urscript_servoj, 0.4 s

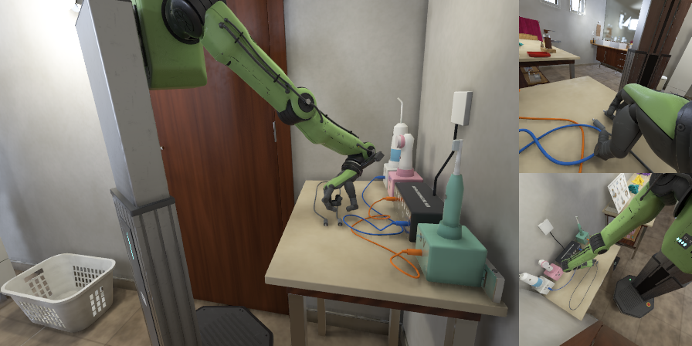R joints 35 16 22 -110 -162, 337 -377 28, -33 -34 -88, -88 44 16, 19, tips 17 23 106, 17 70 108, 7 44 74, -10 40 65. Torso joints 870. Base. Camera -275 -785 373, 59 76 -27, 77 -63 -9
servoj([0.6139, 0.2867, 0.3899, -1.9267, -2.8355])
rq_move(205)
set_thumb([0.017, 0.023, 0.106])
set_index([0.017, 0.070, 0.108])
set_middle([0.007, 0.044, 0.074])
set_ring([-0.010, 0.040, 0.065])
set_torso([0.870])
set_base([0.000, 0.000, 0.0000])

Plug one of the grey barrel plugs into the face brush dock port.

servoj([0.5449, 0.2912, 0.4424, -1.8539, -2.8345])
rq_move(204)
set_thumb([0.017, 0.024, 0.106])
set_index([0.017, 0.070, 0.107])
set_base([0.000, 0.000, 0.0003])
